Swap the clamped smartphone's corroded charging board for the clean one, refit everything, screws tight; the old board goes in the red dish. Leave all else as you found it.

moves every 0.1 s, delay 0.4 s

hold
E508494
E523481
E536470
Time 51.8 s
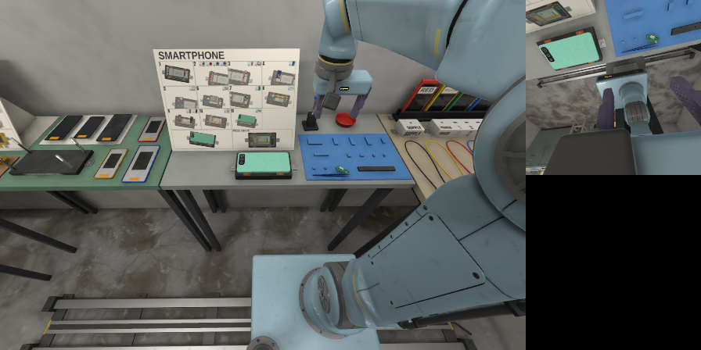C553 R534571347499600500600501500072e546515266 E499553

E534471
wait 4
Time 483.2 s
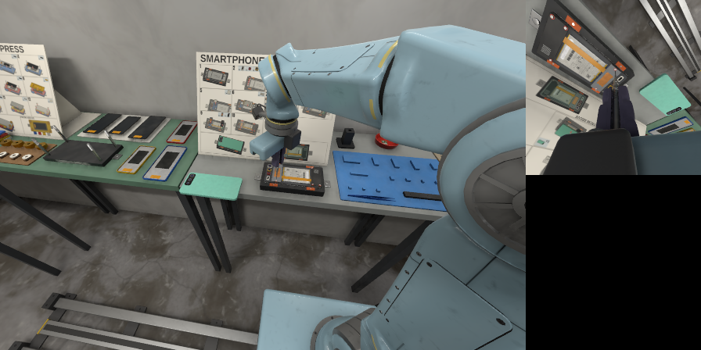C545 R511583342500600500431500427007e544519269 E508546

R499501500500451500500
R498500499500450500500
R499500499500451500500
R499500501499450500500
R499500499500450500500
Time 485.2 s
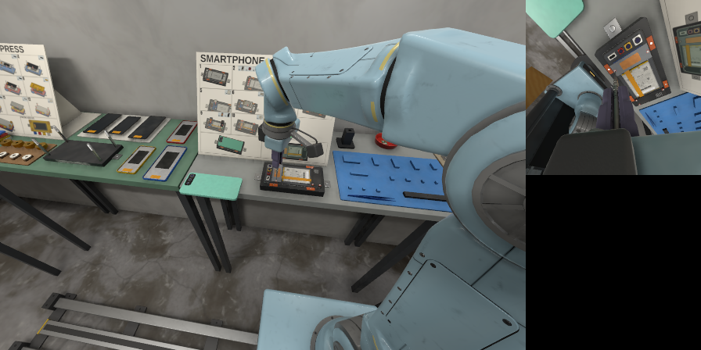C545 R510584341500600501533500594007e545519269 E508546

R500505500500507501500
R500505499500515500500
R499506499500525499500
R499506500500538500500
R499506501499546500500
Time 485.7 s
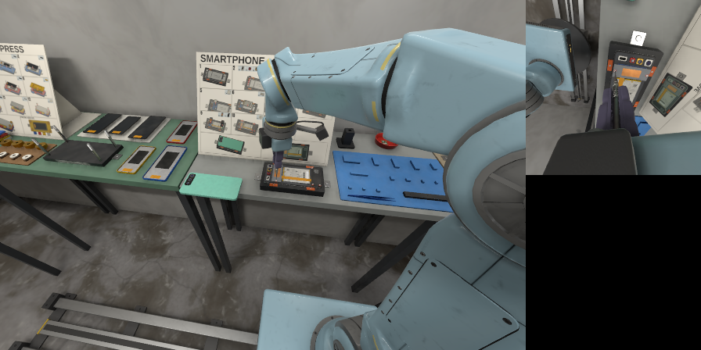C545 R510585341499600500478500598007e545519269 E508546

R499506501499549500500
R499506501499550500500
R499506501499549500500
R499506501499548499500
R499506502499550499500
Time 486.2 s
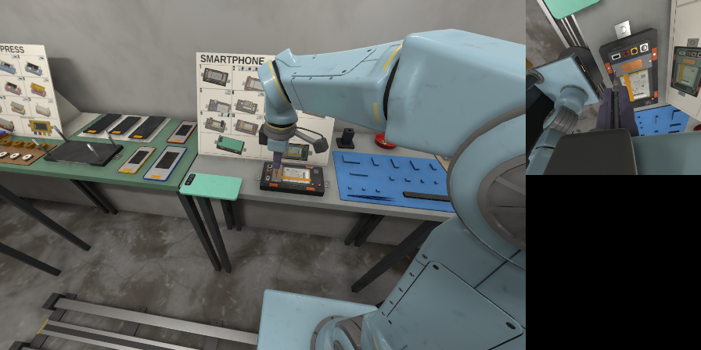C545 R510585341499600501533499595007e545519269 E508546

R500506502499550500500
R500506501500549500500
R500506501500549500500
R501506502499548500500
R501506501499549501500
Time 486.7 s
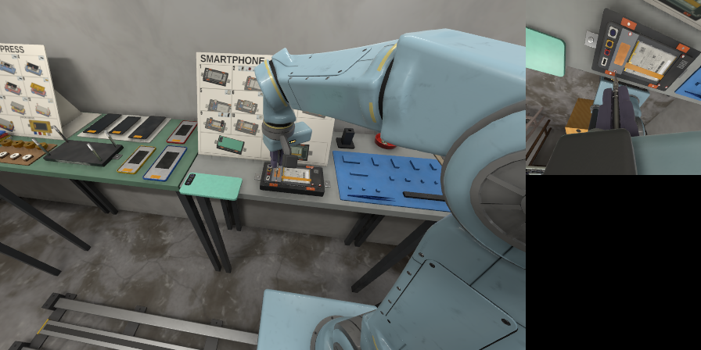C545 R509585342500600501595500531007e545519270 E508546

R501506501500551500500
R501506500500552500500
R501506501499551500500
R502506501499551501500
R502506500499551501500
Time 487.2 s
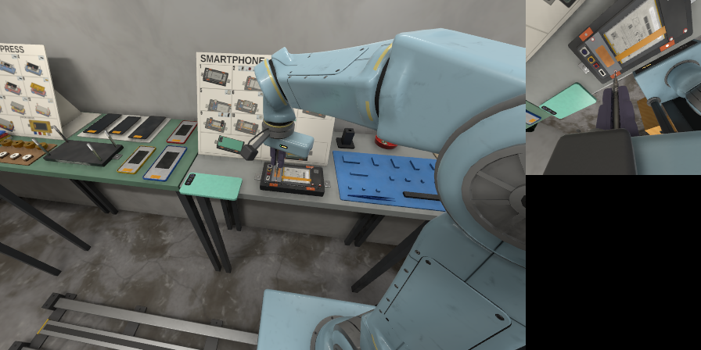C545 R509585343500600502577501436007e544519270 E508546

R501506499500552500500
R501506499500552500500
R501506499500551500500
R501504499500543500500
R500499500499524500500
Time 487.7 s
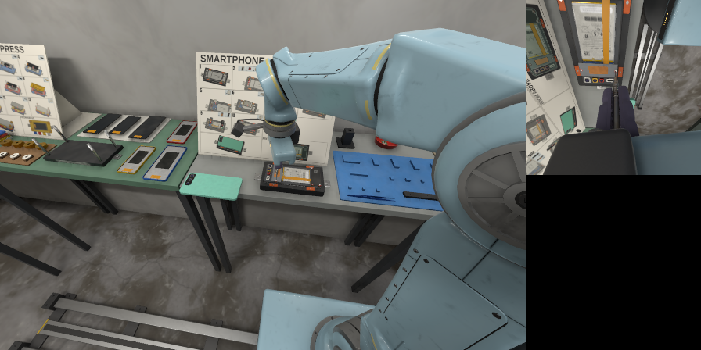C545 R510585343500600500502500400007e544519271 E508546

R500496500
R500496500
hold
hold
R499501501500479500500
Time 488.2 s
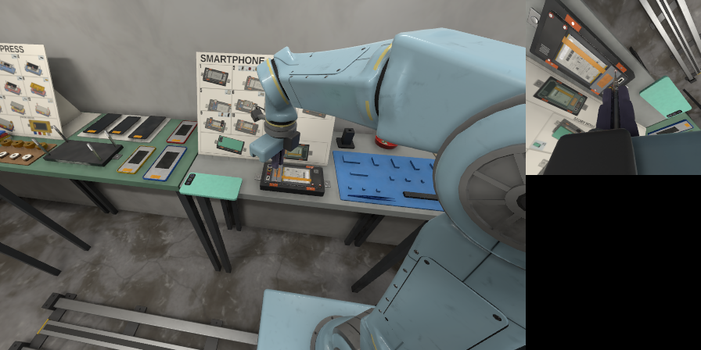C545 R511584343501600499430500428007e544519270 E508546

R499503501500458500500
R499503500500452500500
R499501500500452500500
R499500500499451500500
R499500500499451500500
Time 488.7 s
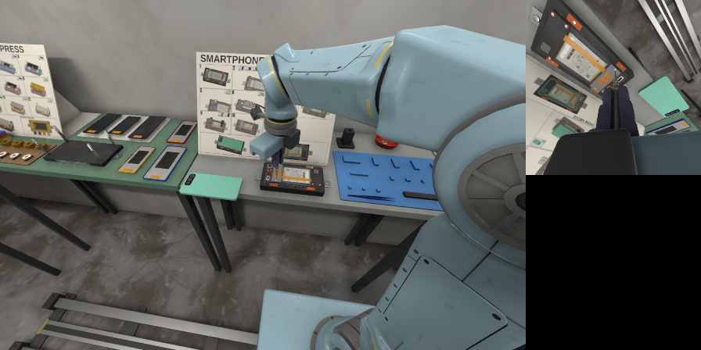C545 R510584343501600500448500415007e544519270 E508546

R499500500500451500500
R499500499500451500500
R498500499500451499500
R498500499500452499500
R499500499499452500500
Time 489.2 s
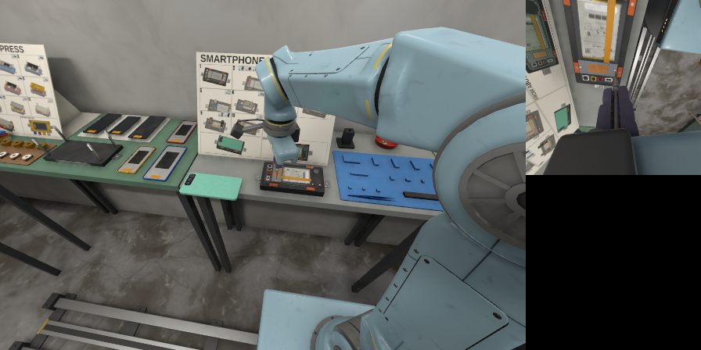C545 R510584343500600500528500404007e544519270 E508546

R500500499499452500500
R500500499500450500500
R500500498500450500500
R500500498500451500500
R500500498500451500500
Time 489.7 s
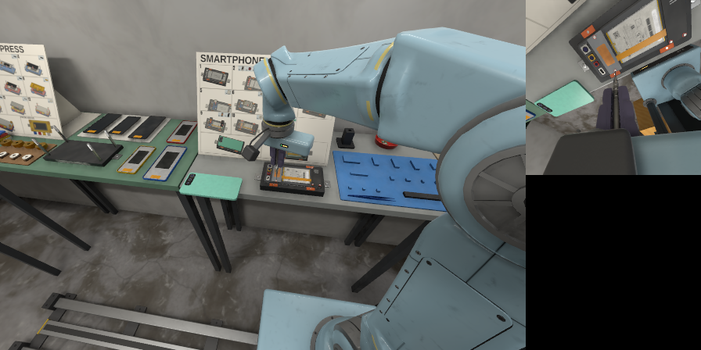C545 R509584342500600500597500474007e545519270 E508546

R501500499500451500500
R501500499500451500500
R501500499500453500500
R502500499500453500500
R502500500499452500500
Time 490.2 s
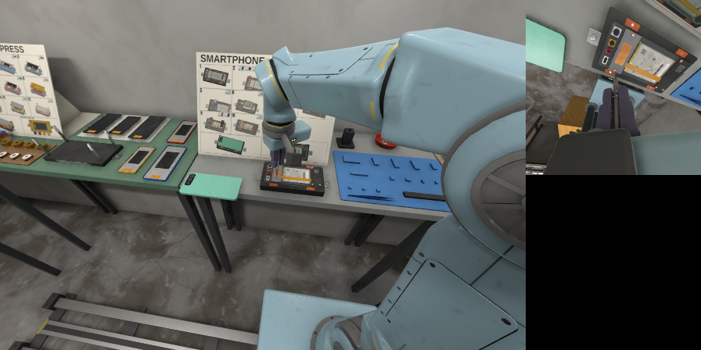C545 R509584341500600501584500555007e545519269 E508546

R501500500499455500500
R500501500500474500500
R500503500501497500500
R500504500500511500500
R500505500500517500500
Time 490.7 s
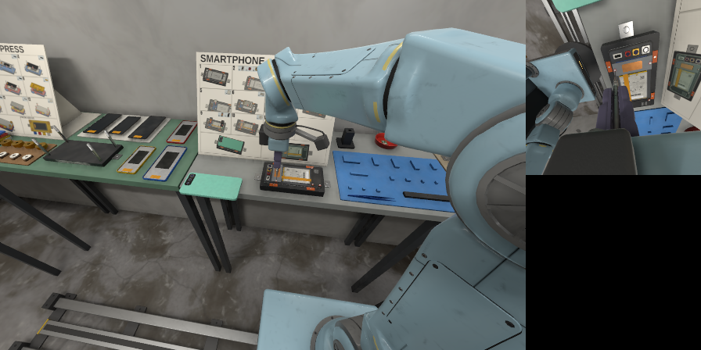C545 R510584341499600500507500600007e545519269 E508546

R499506500500528500500
R499506500500540500500
R499506501499546500500
R499506502499548500500
R499506502499549500500
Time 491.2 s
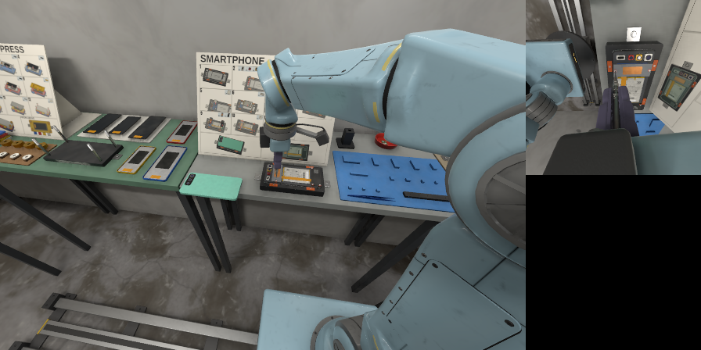C545 R510585341499600501498499600007e545519269 E508546

R499506501500549500500
R499506502500550499500
R499506502500550499500
R500506502499551500500
R501506502500551501500
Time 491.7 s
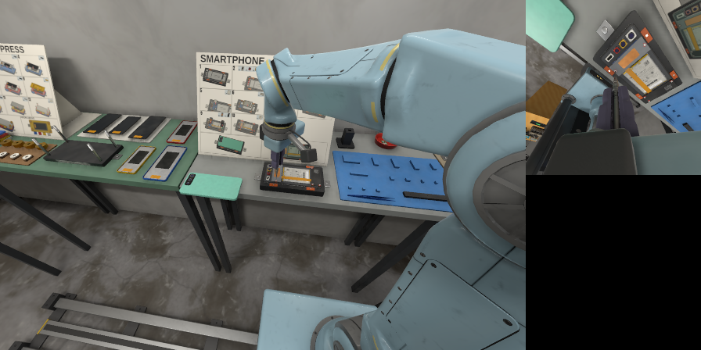C545 R509585342499600501579500562007e545519269 E508546

R501506502500551500500
R501506501500550500500
R501506502499550500500
R501506502499550500500
R501506501500551500500
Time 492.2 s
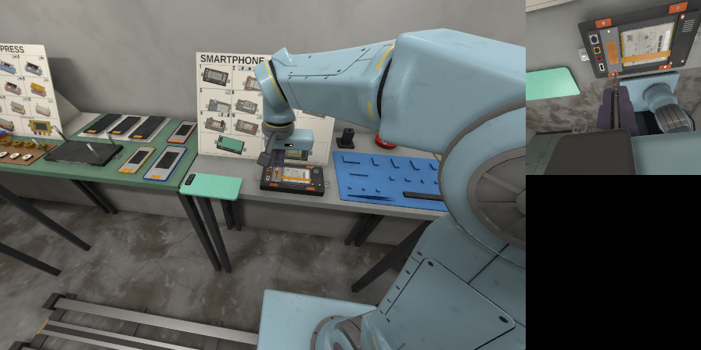C545 R509585342500600502596500473007e545519270 E508546

R501506500501551500500
R502506500500550501500
R502506501499550501500
R501506500500550500500
R501506499500550500500
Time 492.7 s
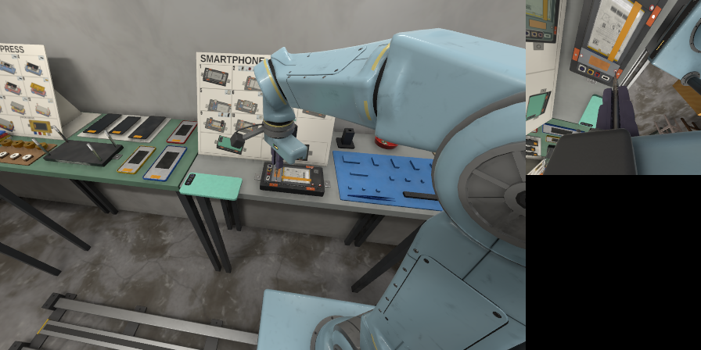C545 R510585343501600501535501406007e544519271 E508546

R502505499500549501500
R501501499500531501500
R500497500500512500500
R500496500
hold
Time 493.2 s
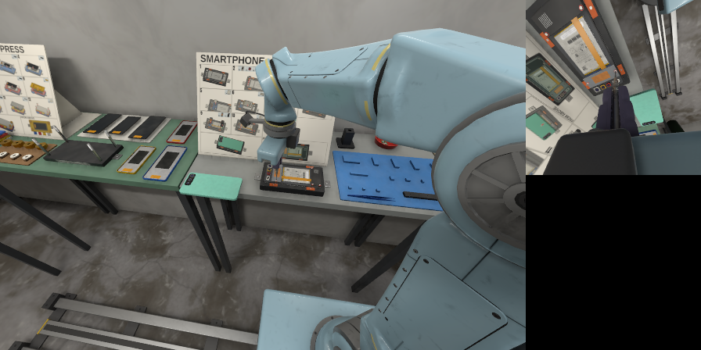C545 R510585343501600500445500416007e544519270 E508546

hold
hold
R500501500500479500500
R498502501500458499500
R498502501499451499500
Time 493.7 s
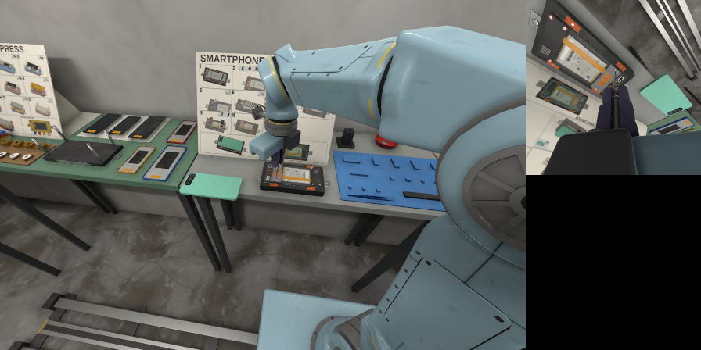C545 R511584342500600500431500428007e544519270 E508546

R499501501499451500500
R499500501499451500500
R498500500500450500500
R498501499500451500500
R499500499499451500500
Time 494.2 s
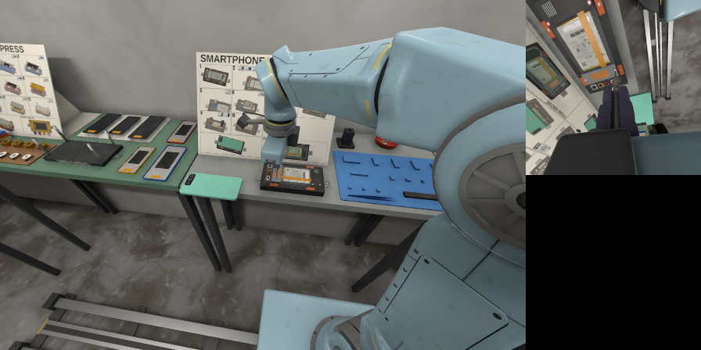C545 R510584343501600500492500400007e544519270 E508546

R499500500499451500500
R499500499500451500500
R499500498500450500500
R500500499500451500500
R500500499500453500500
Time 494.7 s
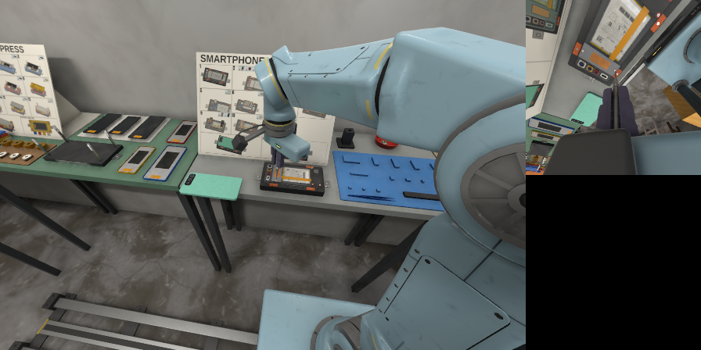C545 R509584343500600500576500434007e544519271 E508546

R500501499500471500500
R499504500500496499500
R500505500500511500500
R500505500500517500500
R500506501500530500500
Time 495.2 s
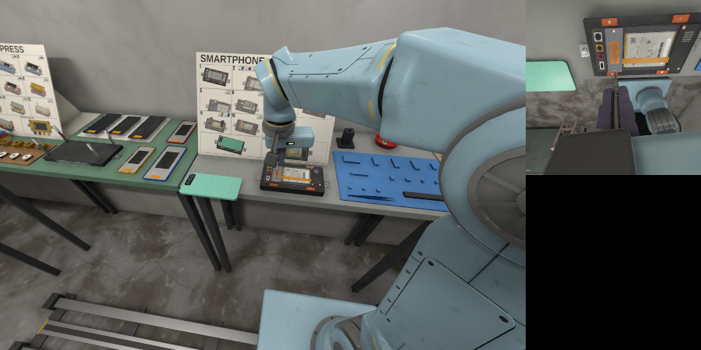C545 R509584342500600501599500510007e545519270 E508546

R500506501500543500500
R501506501500548501500
R501506502499550501500
R501506501499550500500
R501506501500551500500
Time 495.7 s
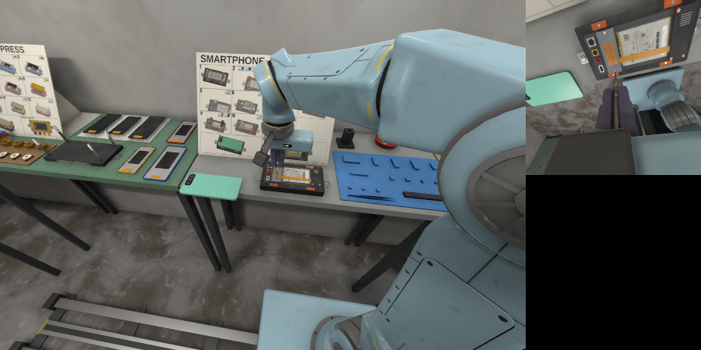C545 R509585342501600502597500475007e545519270 E508546

R502506500500551501500
R501506500500550501500
R501506500500551500500
R501506499500551500500
R501506499500550501500
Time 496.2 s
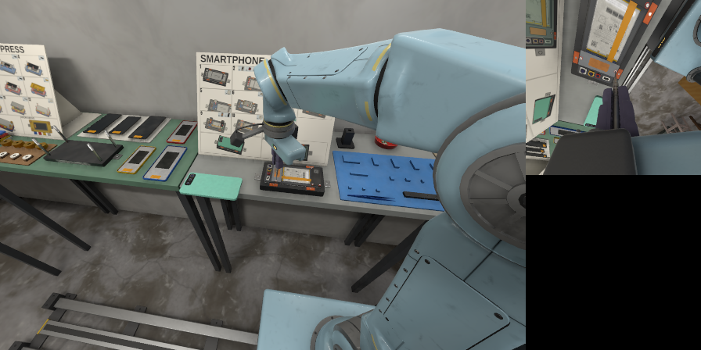C545 R510585343501600501528501404007e544519271 E508546

R501506499500549501500
R500502500499533500500
R500497500499514500500
R500495500
hold
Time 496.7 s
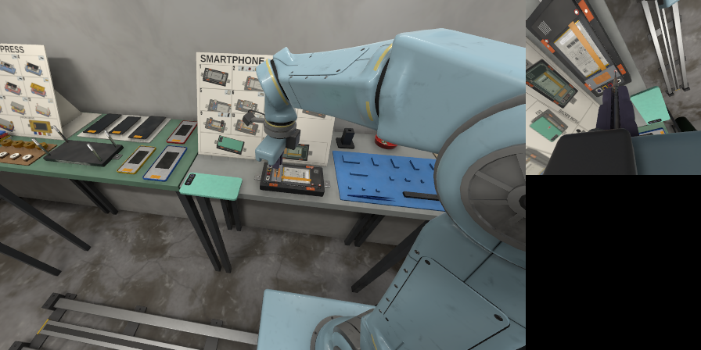C545 R511585343501600501446501416007e544519270 E508546

hold
hold
R500499501500479500500
R499497502500458500500
R499498505500452500500
R500500510499452500500
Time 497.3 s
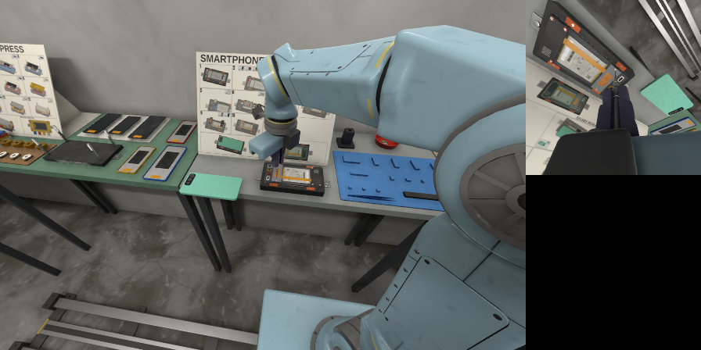C545 R511583343501600499430500429007e544519270 E508546

R501501514499452500500
R501500516500453500500
R501500516500454500500
R501500518500453500500
R501500517500453500500
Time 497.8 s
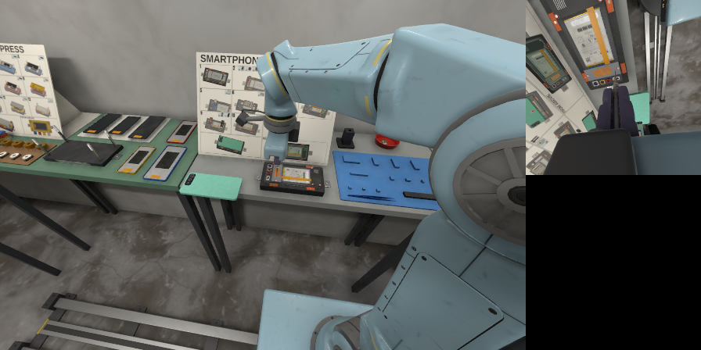C545 R510583345501600500490500401007e544519272 E508546

R501500515500452500500e496504512
R500501511500452499500
R499502508500452499500
R500501505500464500500
R501500502500484500500
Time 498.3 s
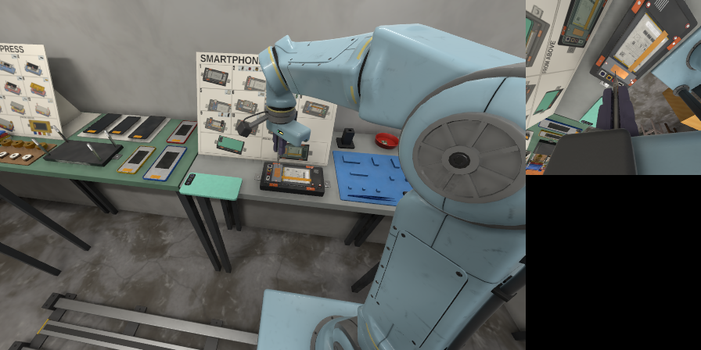C545 R511583355500600501578500437007e543522281 E508546

R500500500
hold
hold
R500501499500487500500
R500502499499467500500
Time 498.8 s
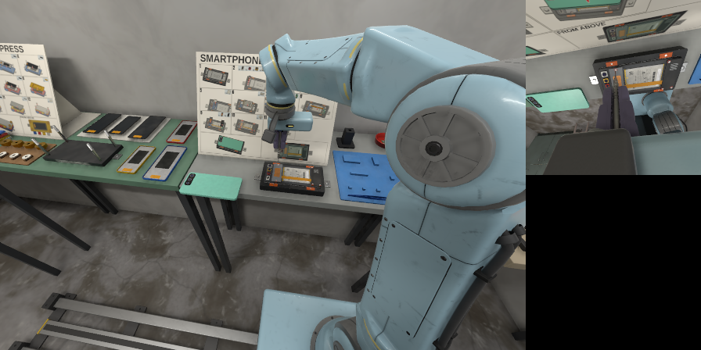C545 R511583358500600501600500492007e543522283 E508546

R501501499499454500500
R501501498500451500500
R501500498500452500500
R501500498500451500500
R501500500499450500500
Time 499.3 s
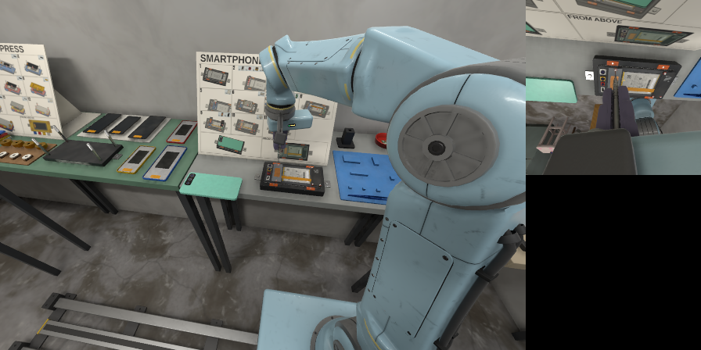C545 R511584358500600500597500525007e543522283 E508546

R501499499499451500500
R502500500499451501500
R502500499500451501500
R501500500500451500500
R501500500500451500500
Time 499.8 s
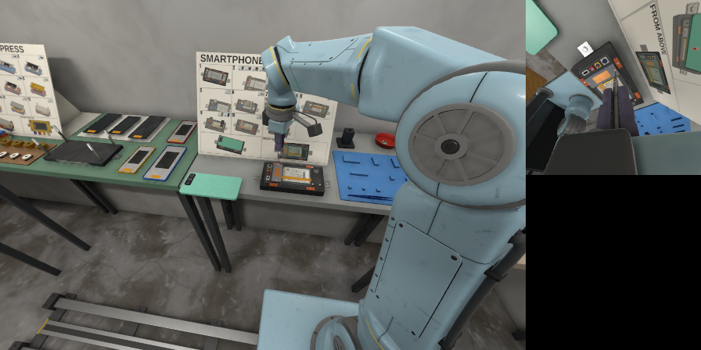C545 R512584357500600500537500593007e545522283 E508546

R502501501500451500500
R501501501500452500500
R501502500500468500500
R500504501499487500500
hold
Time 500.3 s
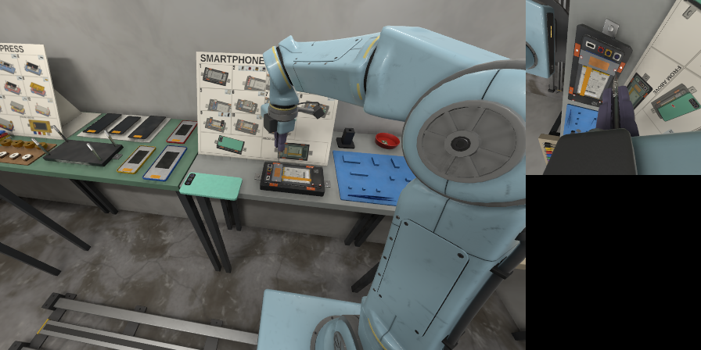C545 R513584357500600500439500579007e547522284 E508546

hold
R500503500
hold
hold
hold
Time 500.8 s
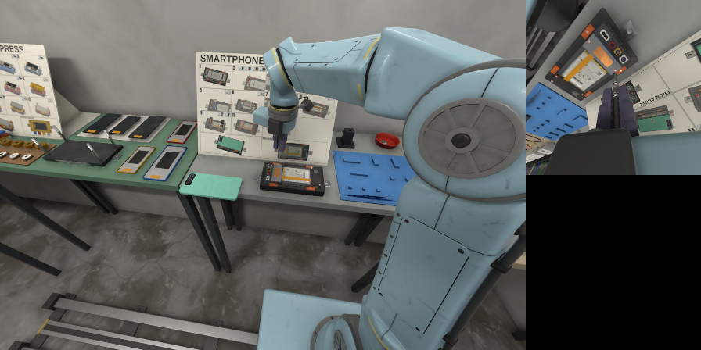C545 R513584357500600499419501558007e548522285 E508546

R500502500500505500500
R499502500500511500500
R499503500500515500500
R499505500500519500500
R499505500500532500500
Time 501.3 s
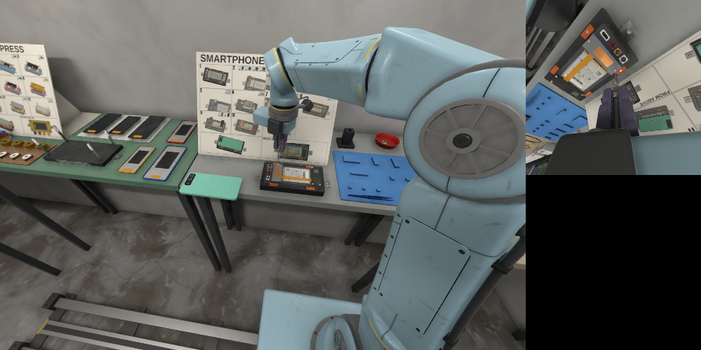C545 R513584357500600499420500560007e548522285 E508546

R499505500500545500500
R498505499501550500500
R498505499501551500500
R498505500500551500500
R498505501499551500500
